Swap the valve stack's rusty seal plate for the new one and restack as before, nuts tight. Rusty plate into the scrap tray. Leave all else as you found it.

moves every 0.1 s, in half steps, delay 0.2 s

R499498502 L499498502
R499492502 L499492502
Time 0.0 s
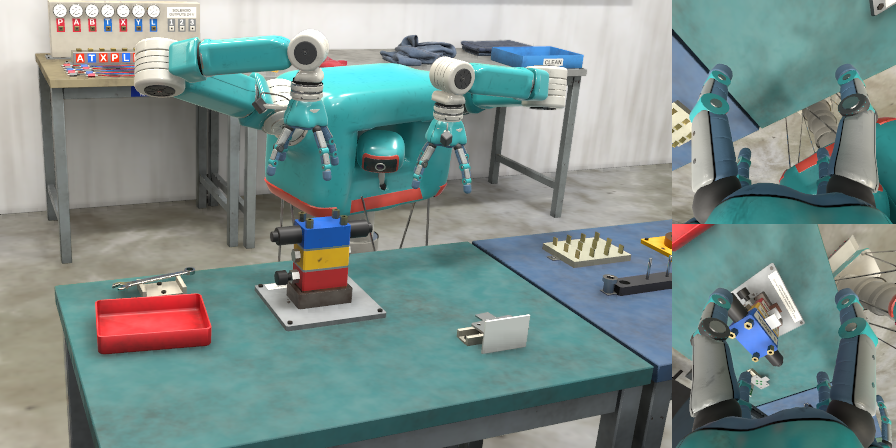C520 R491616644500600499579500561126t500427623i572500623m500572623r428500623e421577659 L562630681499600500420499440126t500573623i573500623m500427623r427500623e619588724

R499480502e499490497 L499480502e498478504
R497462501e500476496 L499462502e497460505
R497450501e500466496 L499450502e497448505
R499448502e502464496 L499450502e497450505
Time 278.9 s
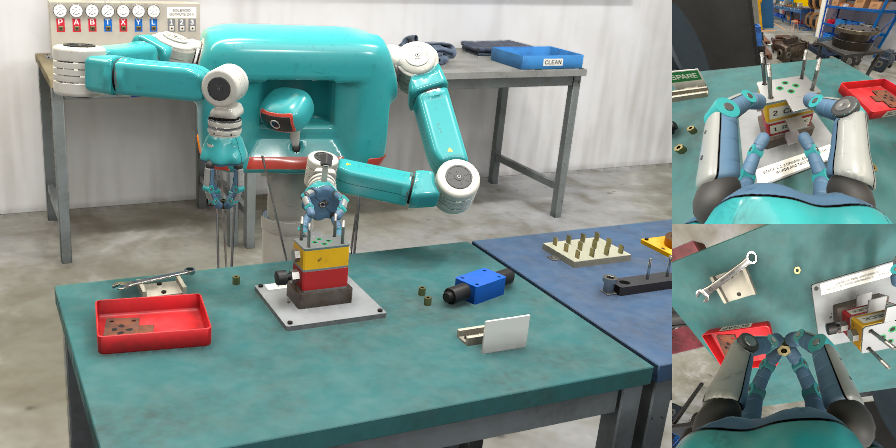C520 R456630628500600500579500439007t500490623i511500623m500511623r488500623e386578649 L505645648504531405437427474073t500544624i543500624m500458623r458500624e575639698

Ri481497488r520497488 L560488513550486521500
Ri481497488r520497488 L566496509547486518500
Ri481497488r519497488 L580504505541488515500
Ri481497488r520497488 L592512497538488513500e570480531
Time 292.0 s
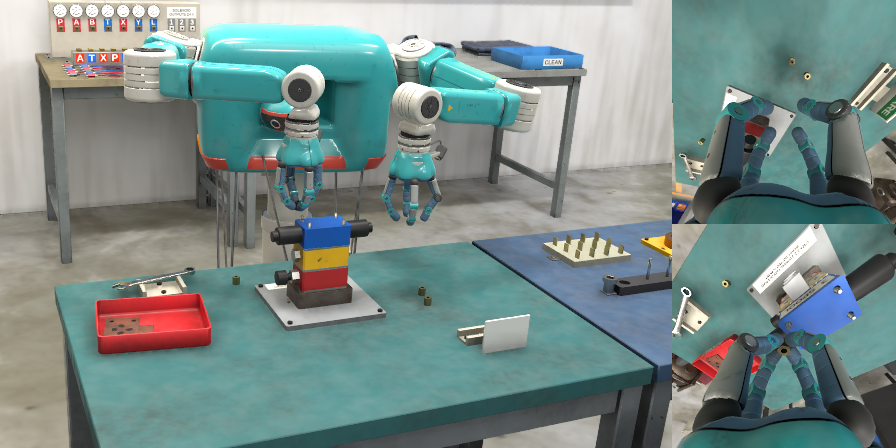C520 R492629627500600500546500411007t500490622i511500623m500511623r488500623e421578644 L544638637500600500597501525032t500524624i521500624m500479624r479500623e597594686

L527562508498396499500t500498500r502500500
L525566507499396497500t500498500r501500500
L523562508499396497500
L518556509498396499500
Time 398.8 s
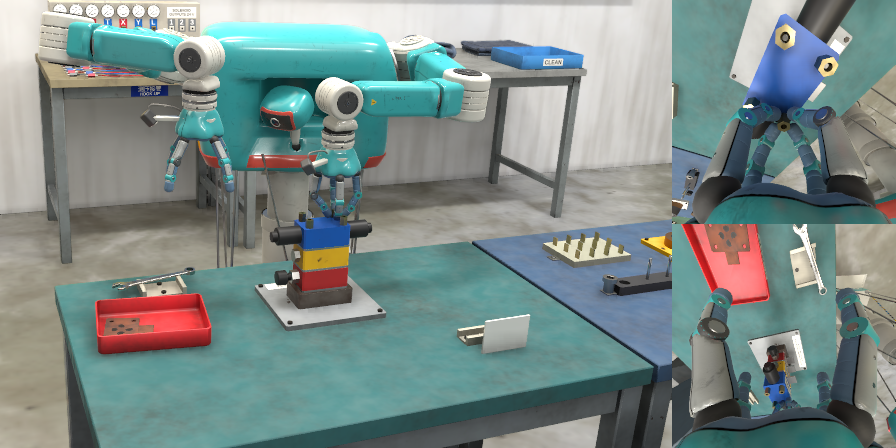C520 R446618623500600500559500580126t500427623i573500623m500573623r427500623e379565654 L506634634501600500402501480013t500514623i513500623m500487623r487500623e567584672

L501498503t500498499i496500498m500504498r503500498
Lt500493496i488500494m500511494r510500494
Lt500490494i483500491m500514490r514500491
L501498503m500514492
L501498503i486500492m500513492r513500493
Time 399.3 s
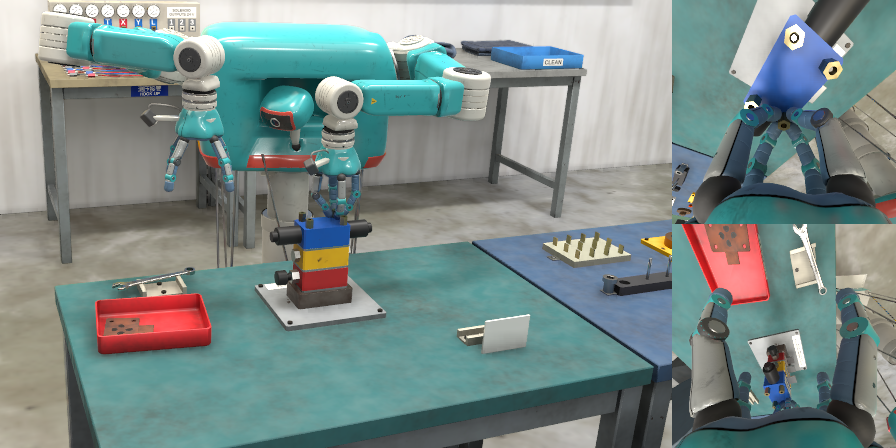C520 R446618623500600500559500580126t500427623i573500623m500573623r427500623e379565654 L506634634500600500402500479009t500512623i512500623m500490623r489500623e567584672

Li485500492m500514492r513500493
Lt500489494i483500490m500516491r515500491
Lt500488493i481500489m500517489r517500490
L501498503500502500500t500487493i480500488m500518489r518500489
L501498503500540500500
L501498503502588501500
L501498503504614502500
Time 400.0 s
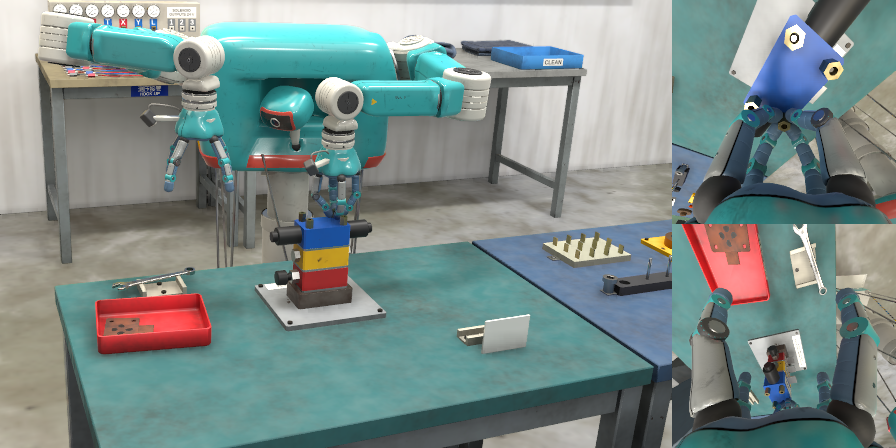C520 R446618623500600500559500580126t500427623i573500623m500573623r427500623e379565654 L506635634500600500401500483008t500512623i511500623m500490623r490500622e567584672

L501498503504620502500
L501498503504622502500
L501498503502624501500e504496502
L503498504502624501500
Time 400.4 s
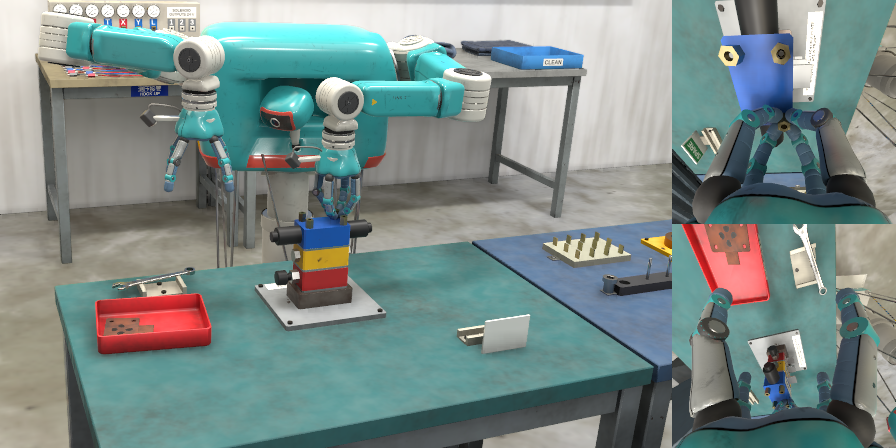C520 R446618623500600500559500580126t500427623i573500623m500573623r427500623e379565654 L506635634500600500420500560008t500512623i511500623m500490623r490500622e567585672

L501496503504622502500i482501489r515501491
L501498503504622500500
L503498504502622501500e499494497
L502498505502622501500
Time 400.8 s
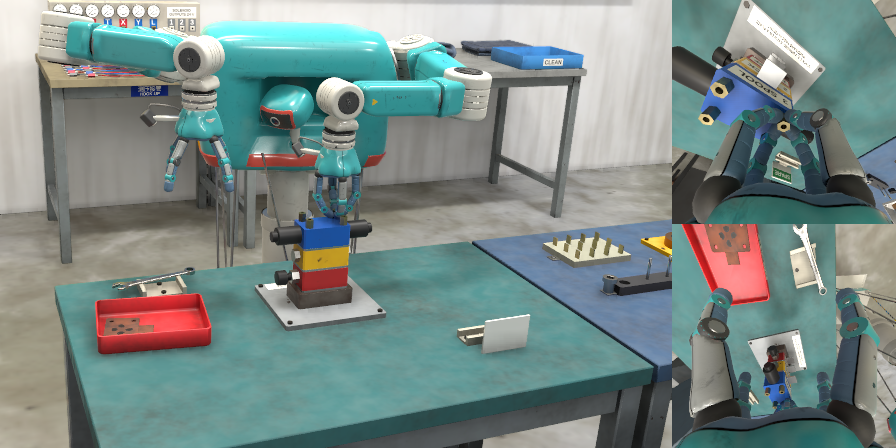C520 R446618623500600500559500580126t500427623i573500623m500573623r427500623e379564654 L506635634500600500498500600007t500511622i511500623m500491622r491500622e567584672

L503496504504622500500
L495496506505626503500i480500489m500517489r513500492
L491496514504628502500t500505503i498500500m500499501r496500503e498496499
L493498519504628500500t500501503i492500499m500500503r498500504e499496502
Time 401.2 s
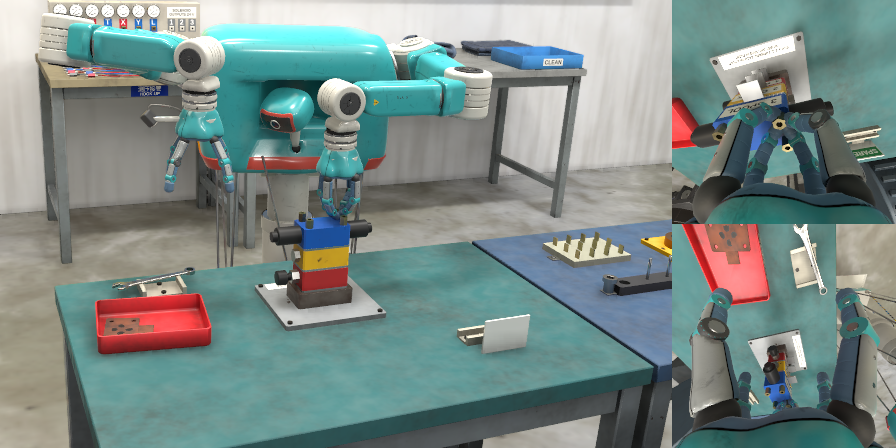C520 R446618623500600500559500580126t500427623i573500623m500573623r427500623e379565654 L507635632500600500575500566000t500506620i516500623m500494621r497500620e567583672

L497500521507630499500t500500503m500499504r497500505
L500500509504626502500i500500499m500498500r497500501
L500504504504624502500t500497498i494500496m500510494r508500495
L498504504504624500500t500490494i484500492m500520489r519500489
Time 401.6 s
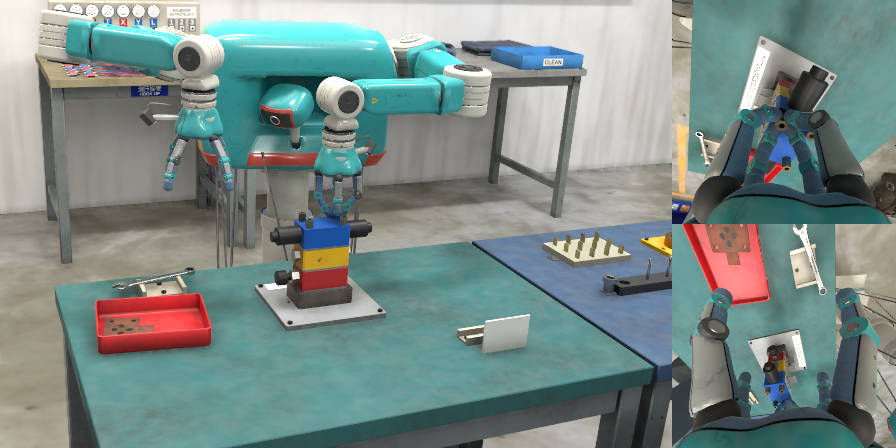C520 R446617624500600500559500580126t500427623i573500623m500573623r427500623e379564654 L506634634500600500598500480006t500509623i511500623m500489625r492500625e568583672

L497502505504624500500t500486491i479500488m500526485r525500484
L498502508504624500500t500489493i482500490m500525486r524500485e500498500
L498498510501630503500t500491495e503494499
L498496510503636508500t500506505i504500503m500502501r503500501e512500503
